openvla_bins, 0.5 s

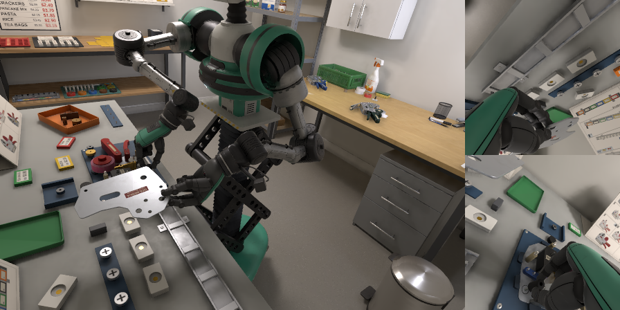R -247 30 845, -14 85 50, -91 9 -41, 2, tips 15 35 124, 16 59 125, 6 45 63, -10 43 56, -22 42 51. L -145 88 630, -88 8 -47, 25 -76 -59, 0, tips 14 -42 124, 24 -52 124, 6 -53 125, -10 -43 56, -22 -42 51. Base. Camera 537, 10 -85 -51

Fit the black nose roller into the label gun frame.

127 136 133 128 128 128 0 128 128 128 128 128 128 128 128 128 128 128 128 128 128 128 128 128 128 128 128 128 0 128 128 128 128 128 128 128 128 128 128 128 128 128 128 128 128 128 128
